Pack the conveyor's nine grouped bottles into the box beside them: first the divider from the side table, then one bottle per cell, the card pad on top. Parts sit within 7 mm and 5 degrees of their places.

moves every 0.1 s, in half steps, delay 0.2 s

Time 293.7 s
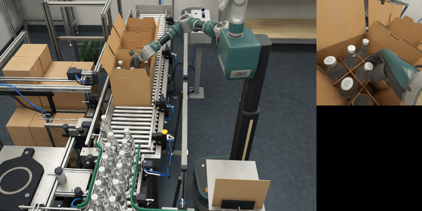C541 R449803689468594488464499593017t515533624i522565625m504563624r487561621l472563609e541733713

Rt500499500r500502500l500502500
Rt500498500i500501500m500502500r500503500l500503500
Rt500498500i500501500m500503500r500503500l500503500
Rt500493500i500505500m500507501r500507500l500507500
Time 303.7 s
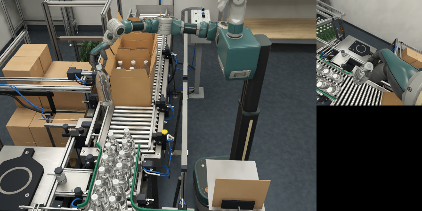C541 R420725584504594465400504498016t514533623i522566626m504564624r487560621l472562610e504705654

R542468600498484496500e522504580
R543476602498484496500e528506583
R543486605498484496500
R543490608500486497500
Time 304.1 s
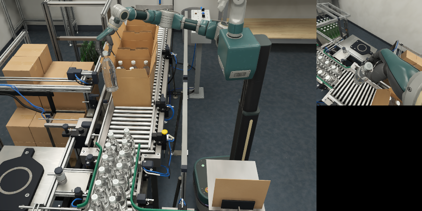C541 R428716604509593466401504486017t514533623i522566626m504564624r487560621l472562610e508704671

R543492608500486497500
R545492606500486497500
R545492606498484496500
R545494606498484496500
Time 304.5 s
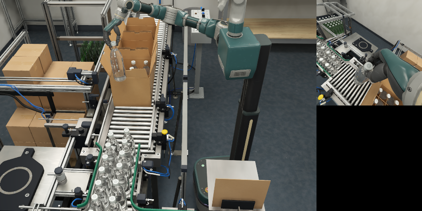C541 R436715626514593466403506477017t515533623i522566626m504563624r487560621l472562610e516707688

R542492607500484497500e540504549
R542492607500486497500e538498545
R543494608500486497500
R543496605500486497500t507526489m500492496
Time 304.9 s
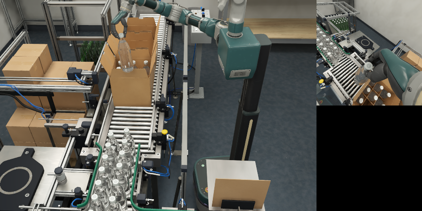C541 R444715648519593467406507466017t515533623i522566626m504563624r487560621l472562610e524710701

R542504600500486497500
R539510591500486497500
R535522583500488497500
R531534572500490497500t506528488i498478492
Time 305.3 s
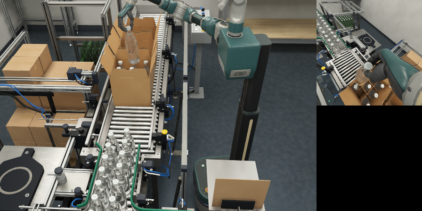C541 R453716670523592469410508457017t515533623i522566626m504563624r487560621l472562610e533711709

R527550556500492497500
R521562541500494497500
R515576525e523524516
R510584516501498498500e523524513
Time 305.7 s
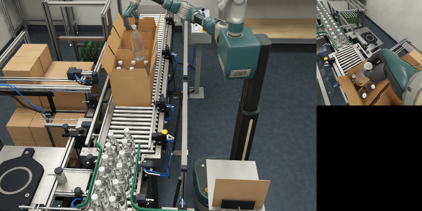C541 R459724686526592471414509450017t516533623i522566626m504563624r487560621l472562610e539715714

R509586508e520524511
R506582502
R506574499
R504564498
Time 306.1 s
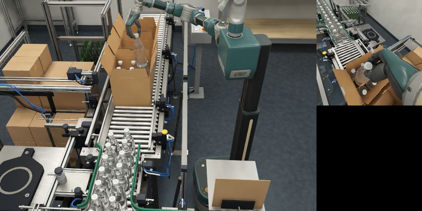C541 R460741690528592471415510449017t516533623i522566626m504563624r487560621l472562610e545720718

R504546498
R504532498
R504518498
R503508497
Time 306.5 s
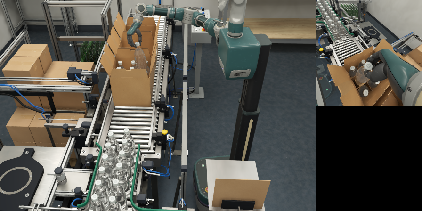C541 R461756690528592471415510449017t516533623i522566626m504563624r487560621l472562610e548724719

R503500497
hold
hold
hold
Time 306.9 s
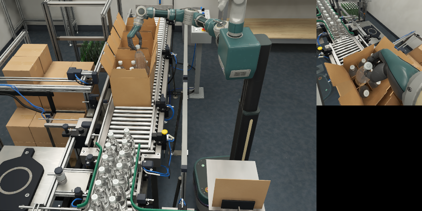C541 R461760690528592471415510449017t516533623i522566626m504563624r487560621l472562610e548726719

hold
hold
R503492497
hold
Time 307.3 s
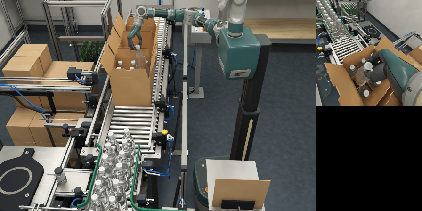C541 R461760690528592471415510449017t516533623i522566626m504563624r487560621l472562610e548726719

hold
R504494495
hold
R507496495t505527489i498477491m501492497
R509496495
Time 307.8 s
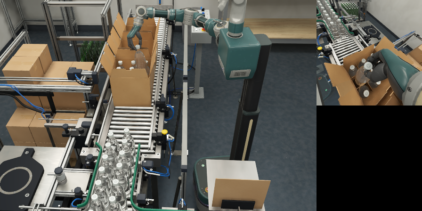C541 R461760690528592471415510449017t516533623i522566626m504563624r487560621l472562610e548726719

R512496492
R512496492
R510498490
R509500492
